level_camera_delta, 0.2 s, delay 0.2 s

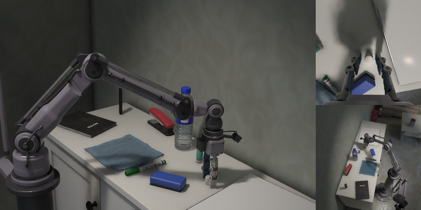R 184 741 1263, -1 100 0, 31 0 -95, 40. Camera 766, 1 37 93, 100 -2 0

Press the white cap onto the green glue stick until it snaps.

R500504500500500500460
